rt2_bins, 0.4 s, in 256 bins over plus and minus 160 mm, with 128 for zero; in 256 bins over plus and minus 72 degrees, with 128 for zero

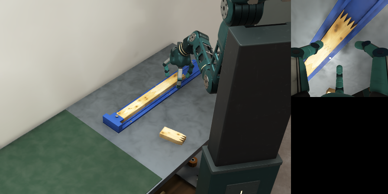R 479 46 58, 3 2 -100, -67 -74 -3, 86, tips 0 -53 152, 44 25 153, -43 25 152. Base. Camera -943 504 1193, 75 -16 -64, -19 -98 3

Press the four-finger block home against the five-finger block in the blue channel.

0 57 154 135 125 130 175 113 128 129 128 128 128 128 128 128 128 128 128 128
